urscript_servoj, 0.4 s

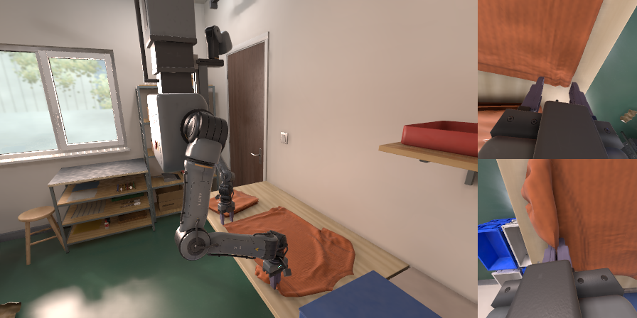R joints -20 8 3 95 -29 -72 -68, 289 -273 814, 1 0 -100, 100 10 1, 7. L joints 58 43 -121 96 -37 -28 52, 298 257 830, 0 0 -100, -100 -10 0, 52. Torso joints 632. Base. Camera -182 -924 1587, 42 87 -27, 90 -44 -2
servoj([-0.3474, 0.1336, 0.0519, 1.6516, -0.5070, -1.2648, -1.1822]) # right
rq_move(236) # right
servoj([1.0171, 0.7544, -2.1149, 1.6788, -0.6538, -0.4832, 0.9016]) # left
rq_move(113) # left
set_torso([0.632])
set_base([0.000, 0.000, 0.0000])

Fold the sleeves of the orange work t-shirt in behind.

servoj([-0.3484, 0.1368, 0.0474, 1.6444, -0.5033, -1.2644, -1.1818]) # right
rq_move(241) # right
servoj([1.0065, 0.7524, -2.1147, 1.6777, -0.6287, -0.5004, 0.8992]) # left
rq_move(105) # left
set_base([0.000, 0.000, 0.0001])
